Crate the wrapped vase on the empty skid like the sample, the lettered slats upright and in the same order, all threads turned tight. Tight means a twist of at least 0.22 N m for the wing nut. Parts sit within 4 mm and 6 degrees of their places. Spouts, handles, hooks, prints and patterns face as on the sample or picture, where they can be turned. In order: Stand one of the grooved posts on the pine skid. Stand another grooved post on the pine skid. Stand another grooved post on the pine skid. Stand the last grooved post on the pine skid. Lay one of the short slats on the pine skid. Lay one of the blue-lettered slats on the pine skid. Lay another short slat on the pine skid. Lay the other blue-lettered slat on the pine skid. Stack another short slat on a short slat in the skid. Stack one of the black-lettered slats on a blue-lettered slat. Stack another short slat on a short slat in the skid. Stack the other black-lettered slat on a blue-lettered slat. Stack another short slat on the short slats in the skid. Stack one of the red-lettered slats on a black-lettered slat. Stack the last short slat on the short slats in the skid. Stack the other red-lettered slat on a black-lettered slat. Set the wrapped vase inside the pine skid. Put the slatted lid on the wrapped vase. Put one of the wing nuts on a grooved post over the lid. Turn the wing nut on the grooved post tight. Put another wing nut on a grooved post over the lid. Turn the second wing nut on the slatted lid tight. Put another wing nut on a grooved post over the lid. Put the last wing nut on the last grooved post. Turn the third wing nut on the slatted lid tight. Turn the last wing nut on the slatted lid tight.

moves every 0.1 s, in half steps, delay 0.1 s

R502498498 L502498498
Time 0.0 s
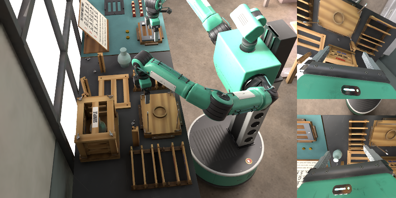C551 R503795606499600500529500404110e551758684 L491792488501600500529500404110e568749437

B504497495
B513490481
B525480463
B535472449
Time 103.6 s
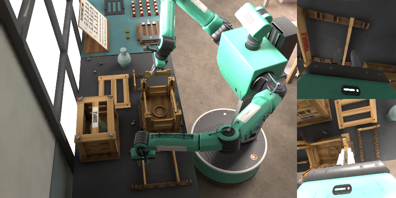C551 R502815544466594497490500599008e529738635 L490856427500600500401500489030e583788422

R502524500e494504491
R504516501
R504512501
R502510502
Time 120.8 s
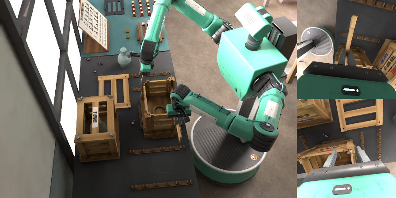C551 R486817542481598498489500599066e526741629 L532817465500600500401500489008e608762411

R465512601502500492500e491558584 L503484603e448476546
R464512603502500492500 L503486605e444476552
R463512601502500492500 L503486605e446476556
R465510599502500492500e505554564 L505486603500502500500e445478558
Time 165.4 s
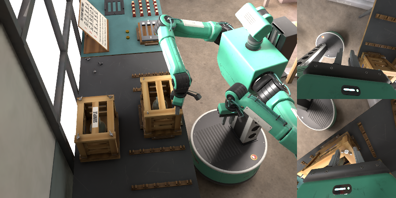C551 R535822488499600500469499405044e519759580 L589809457500600500401500489024e658773397

R502498502
hold
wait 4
R513500497
R522500490
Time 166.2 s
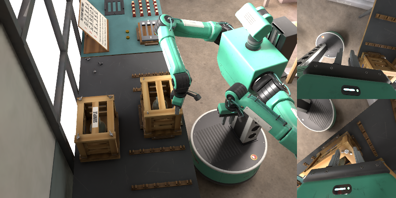C551 R536822488499600500467499406044e519759579 L589809457500600500401500489024e658773397

R526500483
R519498477
R506498473
R492498470
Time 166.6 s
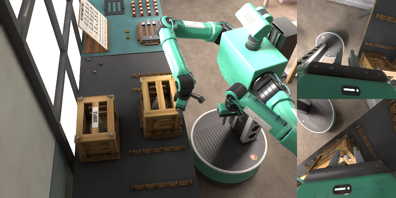C551 R540822484499600500467500406044e521759575 L590809457500600500401500489024e658773397

R481498472
R479498475
R474498488
R469498504
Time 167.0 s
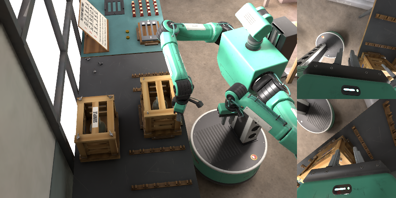C551 R536822476500600500467500406044e523762569 L589809457500600500401500489024e658773397

R464498515
R465498519
R476498528
R493498535e490492529
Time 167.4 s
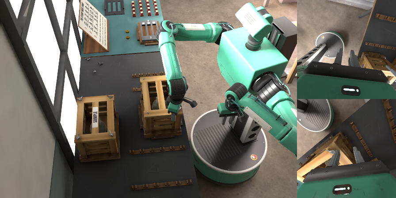C551 R529822478500600500467500406044e521762572 L589809457500600500401500489024e658773397

R509498537
R517498534
R528498522
R535498507
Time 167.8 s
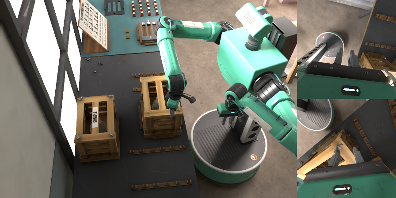C551 R530822485499600499467499406044e519760578 L589809457500600500401500489024e658773397

R540498494
R542498486
R529498477
R512498472
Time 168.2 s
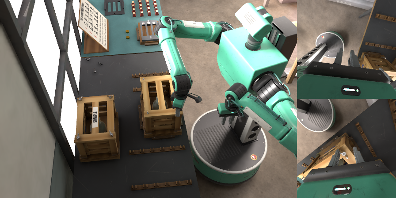C551 R538822484499600500467500406044e521759574 L590809457500600500401500489024e658773397

R498498469
R486498470
R475498481
R468498497
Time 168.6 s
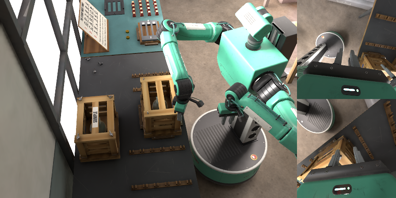C551 R537822478500600500467500406044e523761570 L589809457500600500401500489024e658773397

R463498509
R464498517
R472498525
R485498534
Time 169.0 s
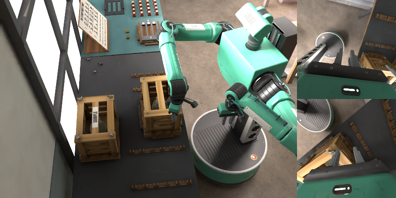C551 R529822478500600500467500406044e521762573 L589809457500600500401500489024e658773397

R501498537e492490529
R513498537
R525498526
R534498511
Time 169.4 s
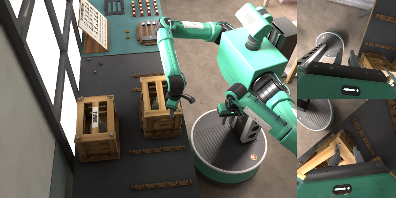C551 R529822485499600499467499406044e519760578 L589809457500600500401500489024e658773397

R541498498
R541498490
R533498480
R520498473
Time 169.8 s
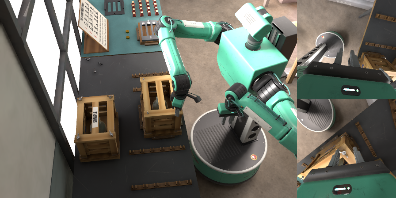C551 R536822485499600500467499406044e520759576 L589809457500600500401500489024e658773397

R505498468
R490498469
R478498479
R469498492
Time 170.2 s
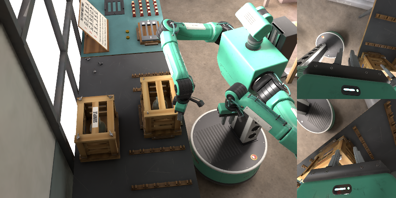C551 R537822477500600500467500406044e523761569 L589809457500600500401500489024e658773397

R464498505
R462498515
R468498524
R479498530
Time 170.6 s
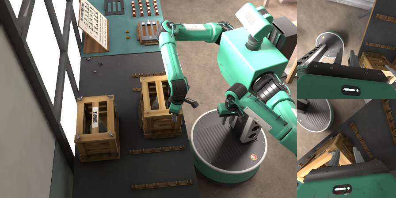C551 R531822478500600500467500406044e522762571 L590809457500600500401500489024e658773397

R495498536
R511498537
R525498530e498488518
R533498517
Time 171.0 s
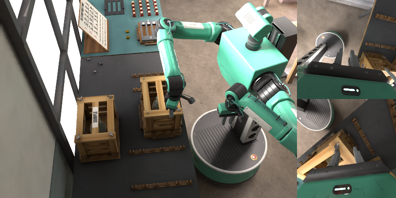C551 R529822484499600499467499406044e519761577 L589809457500600500401500489024e658773397

R538498504
R538498492
R534498483
R525498477
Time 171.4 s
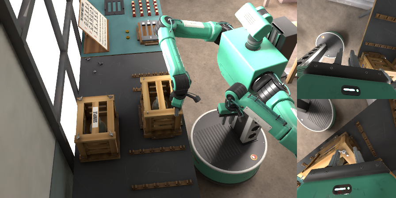C551 R536822485499600500467499406044e520759577 L589809457500600500401500489024e658773397

R510498469
R494498468
R481498476
R472498486
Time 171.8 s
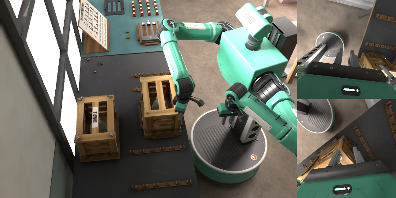C551 R538822479499600500467500406045e523760570 L589809457500600500401500489024e658773397

R465498499
R465498511
R465498521
R472498527
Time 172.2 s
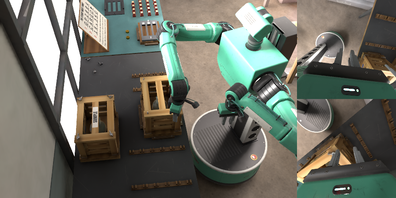C551 R531822478500600500467500406044e521762572 L590809457500600500401500489024e658773397

R489498534
R506498538
R520498533
R530498525e501486513
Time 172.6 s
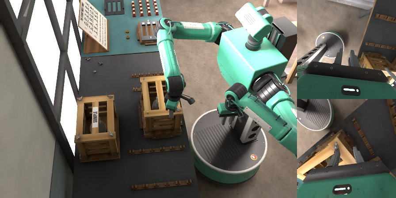C551 R528822483499600499467499406044e519762577 L589809457500600500401500489024e658773397

R531498510e504490499
R529498500
R524500505
R515502515
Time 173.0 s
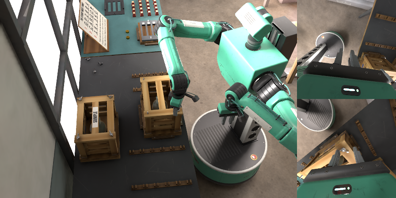C551 R534822486499600500467499406044e520759578 L589809457500600500401500489024e658773397

R505500515
hold
hold
R502500500500500500460
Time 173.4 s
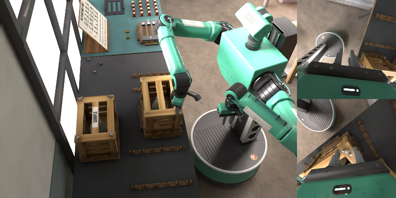C551 R536823488499600500467499406044e519759579 L589809457500600500401500489024e658773397

R502498502500500500460
R502498502500500500460
hold
hold
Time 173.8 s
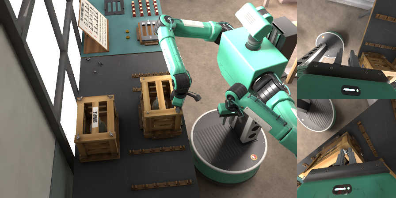C551 R536823488499600500467500406013e519759579 L589809457500600500401500489024e658773397

hold
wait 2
R499498504500516500500
R499498504500536500500
R499498504500556500500
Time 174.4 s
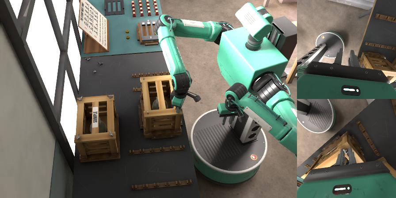C551 R536823488500600500459500409013e519759579 L589809457500600500401500489024e658773397

R499498504500570500500
R499498504500576500500e513476497
R501498504500578500500
R501498504500580500500
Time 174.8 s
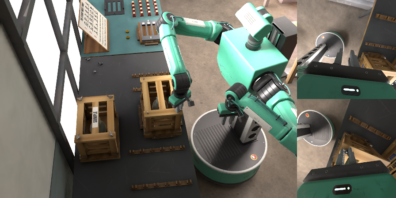C551 R536823487500600500415499447013e522754579 L589809457500600500401500489024e658773397

R501498504500580500500
R501498504500580500500
R501496504500578500500e519474496
R501496504500578500500
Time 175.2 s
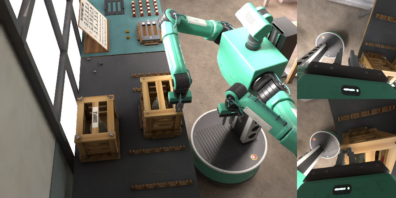C551 R536823487500600500400500504013e525748579 L589809457500600500401500489024e658773397

R501496504500580500500
R501496504500580500500
R501496504500578500500
R501496504500578500500e524470491
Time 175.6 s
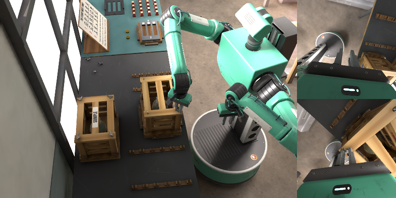C551 R536823487500600500416500554013e528744578 L589809457500600500401500489024e658773397

R501496504500578500500
R501496504500578500500
R501496504500578500500
R502496502500578500500
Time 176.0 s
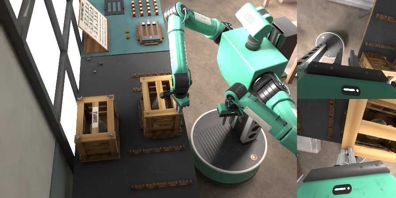C551 R536823488500600500460500591013e533738576 L589809457500600500401500489024e658773397

R502496502500574500500
R502496502498558500500
R502496502498538500500
R502498502500488500500
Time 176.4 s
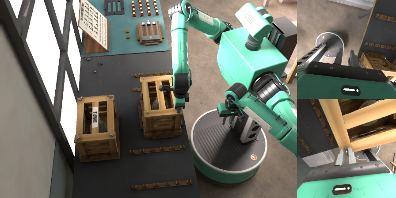C551 R536823488500600500505500600013e538734575 L589809457500600500401500489024e658773397

hold
hold
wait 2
R502498502500498500531
hold
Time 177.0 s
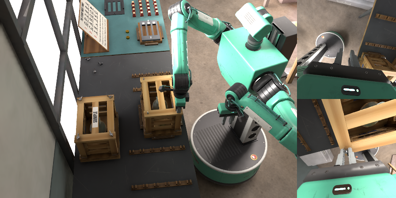C551 R536823488500600500498500600013e538734575 L589809457500600500401500489024e658773397

hold
hold
hold
hold
R499474504
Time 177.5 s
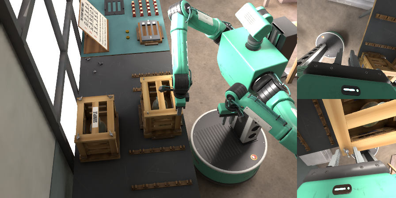C551 R536823488500600500497500600044e538734575 L589809457500600500401500489024e658773397

R496450507500500502500
R480436527499502504500
R459438551499504504500
R441460569499504504500
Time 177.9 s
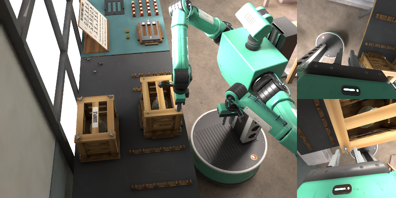C551 R534814490498600500498500600044e539731579 L589809457500600500401500489024e658773397

R429486579501504504488
R426504581501504506500e483498564
R428512583501504506500e485500562
R428512583501506506500
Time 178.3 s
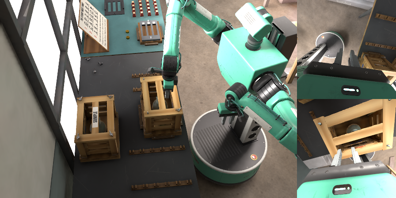C551 R519810506495600500501500600032e536729594 L589809457500600500401500489024e658773397

R426512583501506506500
R426514583501506506500e474524566
R426516583500506508500e467538573
R425516585500506508500e462550576
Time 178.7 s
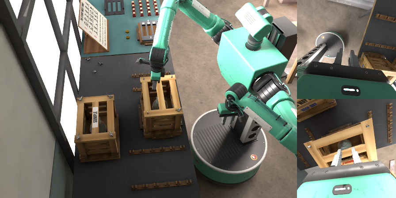C551 R502813523490600500505500600032e531731609 L589809457500600500401500489024e658773397

R427514585500506508500e469546571
R428514583500506508500e474548568
R428514583502506509500e481544561
R428514583502506509500e484546558
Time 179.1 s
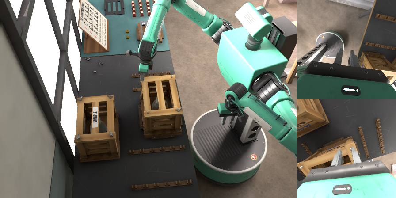C551 R486816541485599501510501600032e525741626 L589809457500600500401500489024e658773397

R428514583502508509500e486548556
R426514583500508508500e492538549
R426514581500506508500e492542547
R428512581502506509500e491548545
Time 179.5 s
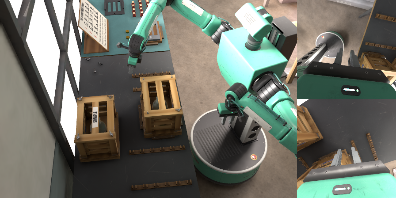C551 R469820559479598503515500599032e523750640 L589809457500600500401500489024e658774397

R428514583502506509500e496538538
R428514583502506509500
R428512581502506509500
R428512581502506509500e495540525
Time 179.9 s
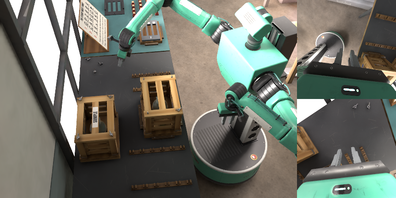C551 R452823577474596505519500598032e522759649 L589809457500600500401500489024e658774397

R428514583500508508500e493544523
R428514583501508506500
R428512581503506507500
R428514581502504509500
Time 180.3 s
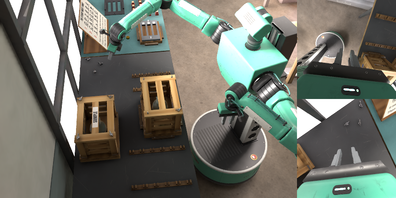C551 R436826595469595507525501597032e521766654 L589809457500600500401500489024e658774397

R429516579502504509500
R433530576502506509500
R438546571503506507500
R449566557503504507500e481536482
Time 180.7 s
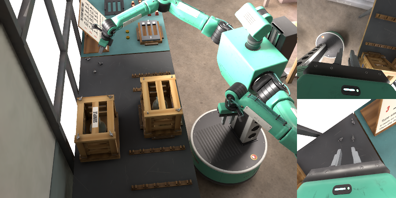C551 R418833615464593511529500596032e519775654 L589809457500600500401500489024e658774397

R461582541503504507500
R479588524503504507500
R492584511501504506500
R499564504
